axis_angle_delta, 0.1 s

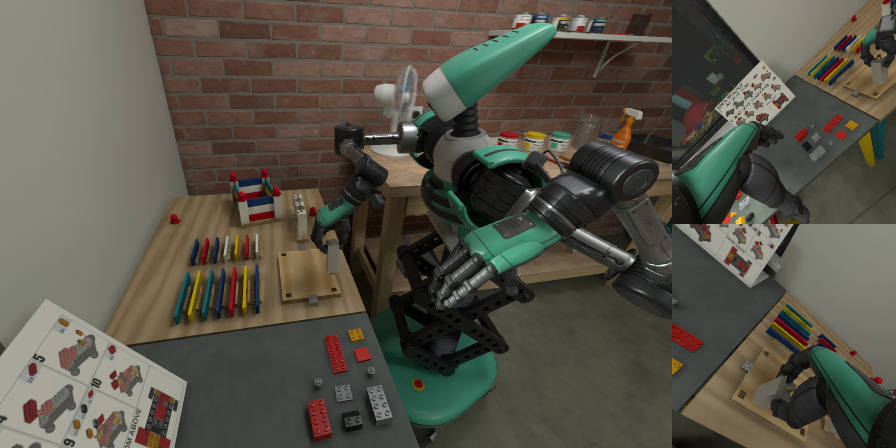R 425 143 906, -5 -2 -100, 99 16 -5, 25, tips 15 26 124, 23 66 125, 6 66 125, -10 43 56, -22 42 51. L 233 483 1068, 0 1 -100, -100 -1 0, 96, tips 15 12 123, 21 -106 124, 4 -106 125, -13 -107 122, -28 -104 102. Base. Camera 468 820 1385, -6 -85 -52, -100 6 3

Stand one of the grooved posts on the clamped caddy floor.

right position: -0.6 2.3 -2.4; rotation: 0.95 -0.29 0.15 0.5; gripper: 1.1; thumb: 0.1 1.3 -0.4; index: -0.1 -0.6 -0.1; middle: 0.0 -0.7 -0.3; ring: 0.0 0.0 0.0; little: 0.1 -0.1 0.1
left position: 0.0 0.0 0.0
base: 0.0 0.0 0.0
